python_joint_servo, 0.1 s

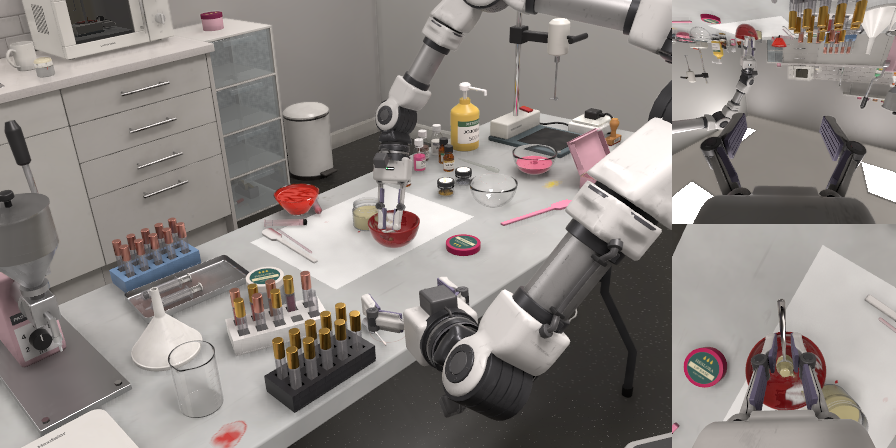R joints 114 44 81 19 -34 63, 561 -476 70, 22 40 -89, 87 -49 -1, 18. L joints 103 2 64 87 -82 -141, 687 52 238, 8 -99 -14, 100 8 1, 91. Torso joints 665. Camera 894 770 717, -16 -88 -45, -97 21 -8
right.servo_j([1.993, 0.761, 1.412, 0.335, -0.593, 1.096])
right.gripper.move(0.018)
left.servo_j([1.804, 0.036, 1.116, 1.513, -1.426, -2.456])
left.gripper.move(0.091)
torso.move(0.665)

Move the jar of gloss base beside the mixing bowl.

right.servo_j([2.073, 0.801, 1.445, 0.209, -0.602, 1.192])
left.servo_j([1.805, 0.037, 1.118, 1.513, -1.426, -2.457])
